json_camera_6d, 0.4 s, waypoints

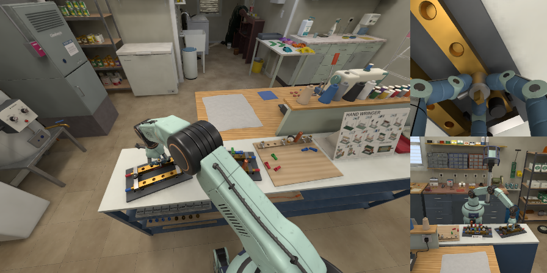R -255 139 767, -2 67 74, 64 -56 52, 17, tips 0 -17 144, 14 9 144, -13 8 143. Base. Head -6 47. Camera 716, 0 -68 -73
{"arm": {"position": [-0.255, 0.139, 0.767], "rotation": [-0.767, -0.486, 0.420, 0.642, -0.560, 0.524], "gripper": 0.017, "thumb": [0.000, -0.017, 0.144], "index": [0.014, 0.009, 0.144], "middle": [-0.013, 0.008, 0.143]}, "base": [0.000, 0.000, 0.000], "head": [-0.106, 0.821]}

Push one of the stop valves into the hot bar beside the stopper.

{"arm": {"position": [-0.255, 0.138, 0.765], "rotation": [-0.767, -0.479, 0.427, 0.642, -0.560, 0.524], "gripper": 0.021, "thumb": [0.000, 0.011, 0.127], "index": [-0.019, -0.011, 0.115], "middle": [0.020, -0.012, 0.114]}, "base": [0.000, 0.000, 0.000], "head": [-0.108, 0.821]}
